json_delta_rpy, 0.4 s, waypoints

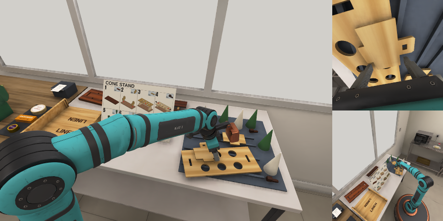R 563 -416 43, 11 -33 -94, 95 31 1, 82. Camera -16 -319 700, 77 18 -61, 24 -97 1

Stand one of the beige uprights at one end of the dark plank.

{"arm": {"position": {"x": 5.0, "y": 6.7, "z": 16.6}, "rotation": {"roll": 1.0, "pitch": 2.5, "yaw": -13.0}}}
